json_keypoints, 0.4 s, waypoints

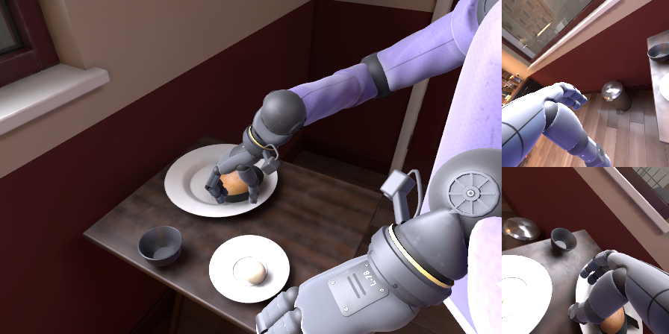R 424 -381 885, -8 6 -100, 86 -49 -10, 46, tips 16 9 106, 26 71 107, 7 71 107. L 413 -26 1010, 0 0 -100, -100 0 0, 83, tips 17 11 104, 26 -92 107, 7 -92 107. Camera 515 132 1364, -18 -76 -62, -97 24 -2
{"right": {"points": [433.0, -387.5, 1004.0, 394.9, -364.4, 887.8, 452.3, -397.1, 881.4], "thumb": [16.4, 9.4, 106.0], "index": [26.3, 71.3, 106.8], "middle": [7.2, 71.3, 106.8]}, "left": {"points": [413.5, -26.2, 1130.1, 361.8, -26.0, 1010.2, 464.4, -25.9, 1009.9], "thumb": [16.8, 10.8, 104.2], "index": [26.3, -91.8, 106.6], "middle": [7.2, -91.8, 106.5]}}

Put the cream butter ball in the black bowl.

{"right": {"points": [414.9, -255.2, 993.2, 377.7, -246.3, 873.3, 451.2, -266.0, 873.2], "thumb": [16.4, 3.7, 106.0], "index": [26.3, 76.9, 106.8], "middle": [7.2, 76.9, 106.8]}, "left": {"points": [413.3, -26.1, 1130.0, 361.8, -26.0, 1010.1, 464.4, -25.9, 1010.0]}}
